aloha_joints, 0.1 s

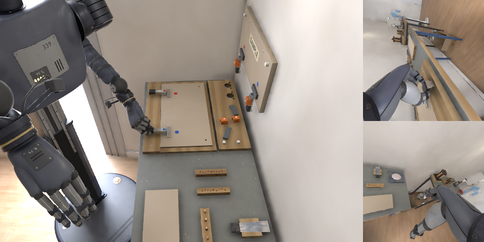R joints 81 50 -57 121 64 -100 61, 504 -193 1302, 0 0 -100, 100 0 0, 96, tips 15 -12 123, 21 106 124, 4 106 125, -13 107 122, -28 104 102. L joints -60 7 3 126 29 -14 -81, 225 259 902, 50 43 -75, -65 76 0, 9, tips 15 -31 124, 15 -64 125, 7 -45 63, -10 -42 56, -22 -42 51. Torso joints 885. Base. Camera 847 -263 1783, -44 53 -72, 77 63 -1
[-1.053, 0.127, 0.058, 2.194, 0.504, -0.242, -1.406, 0.09, 0.015, -0.031, 0.124, 0.015, -0.064, 0.125, 0.007, -0.045, 0.063, -0.010, -0.042, 0.056, -0.022, -0.042, 0.051, 1.418, 0.871, -0.997, 2.120, 1.112, -1.743, 1.063, 1.00, 0.015, -0.012, 0.123, 0.021, 0.106, 0.124, 0.004, 0.106, 0.125, -0.013, 0.107, 0.122, -0.028, 0.104, 0.102, 0.885, 0.000, 0.000, 0.000]

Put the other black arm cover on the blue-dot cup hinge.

[-1.052, 0.126, 0.058, 2.195, 0.503, -0.246, -1.405, 0.00, 0.016, -0.041, 0.121, 0.017, -0.053, 0.122, 0.007, -0.045, 0.063, -0.011, -0.042, 0.056, -0.021, -0.042, 0.051, 1.418, 0.871, -0.998, 2.119, 1.112, -1.743, 1.063, 1.00, 0.015, -0.012, 0.123, 0.021, 0.106, 0.124, 0.004, 0.106, 0.125, -0.013, 0.107, 0.122, -0.028, 0.104, 0.102, 0.885, 0.000, 0.000, 0.000]
